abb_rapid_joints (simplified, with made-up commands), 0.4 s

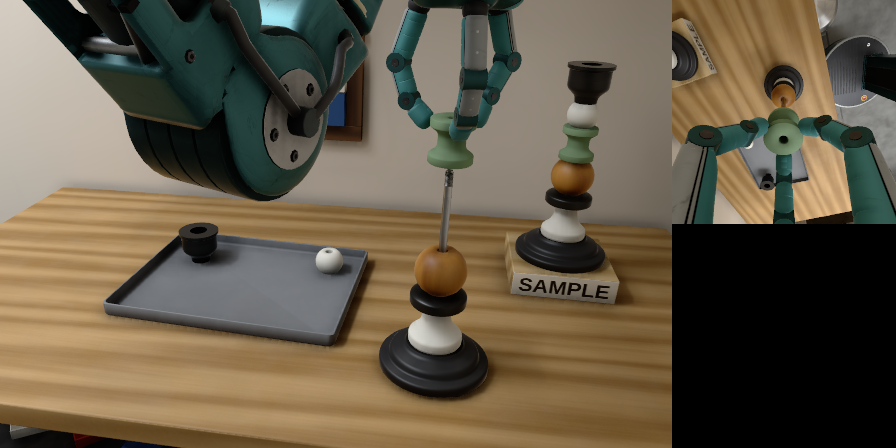R joints 14 30 111 -17 -103 -163, 517 -138 1123, 0 0 -100, -77 64 0, 37, tips 0 -27 152, 23 13 152, -23 13 152. Torso joints 817. Base. Camera -19 -210 1249, 87 30 -40, 33 -95 1
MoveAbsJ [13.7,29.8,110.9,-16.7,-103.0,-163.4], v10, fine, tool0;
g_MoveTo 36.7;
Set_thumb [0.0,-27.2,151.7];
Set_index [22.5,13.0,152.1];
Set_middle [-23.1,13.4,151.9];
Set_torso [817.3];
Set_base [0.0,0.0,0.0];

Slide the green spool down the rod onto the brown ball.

MoveAbsJ [13.4,28.9,110.1,-17.2,-101.5,-163.1], v30, fine, tool0;
g_MoveTo 22.0;
Set_thumb [0.0,-17.7,148.2];
Set_index [9.7,5.7,146.8];
Set_middle [-10.3,6.0,146.6];
